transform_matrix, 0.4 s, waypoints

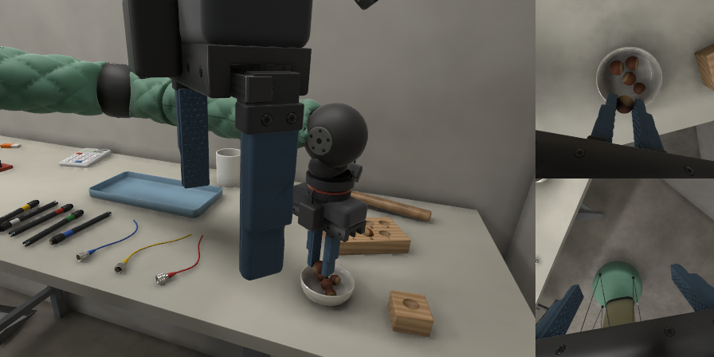R 604 -218 293, 0 0 -100, 0 -100 0, 110. L 831 -37 66, 0 0 -100, 22 -98 0, 21. Camera 540 -405 387, 43 83 -36, 90 -44 4
right matrix: 1.000 0.000 -0.002 0.604 0.000 -1.000 0.001 -0.218 -0.002 -0.001 -1.000 0.293; gripper: 0.110
left matrix: 0.976 0.217 0.002 0.831 0.217 -0.976 -0.001 -0.037 0.002 0.001 -1.000 0.066; gripper: 0.021

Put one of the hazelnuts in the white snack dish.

right matrix: 1.000 0.000 -0.001 0.604 0.000 -1.000 0.000 -0.218 -0.001 0.000 -1.000 0.293
left matrix: 0.976 0.217 0.000 0.829 0.217 -0.976 -0.002 -0.039 -0.001 0.002 -1.000 0.061; gripper: 0.015
